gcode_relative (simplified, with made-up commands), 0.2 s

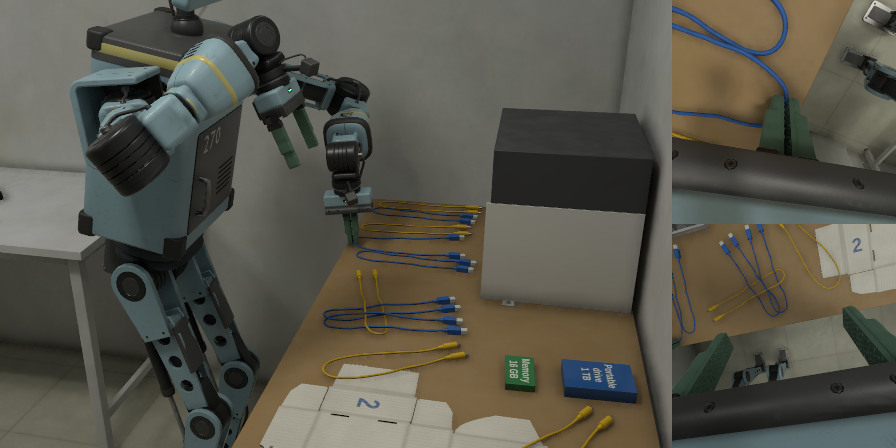R 372 -300 1215, 39 0 -92, 0 -100 0, 110. L 371 112 867, 10 1 -99, -99 -12 -10, 3. Base. Camera 750 -1577 1632, -22 89 -39, 97 24 -2

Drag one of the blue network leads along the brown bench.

T2 G91 G1 X-0.3 Y-0.1 Z0.0 A0.0 B0.0 C0.0 S21.9
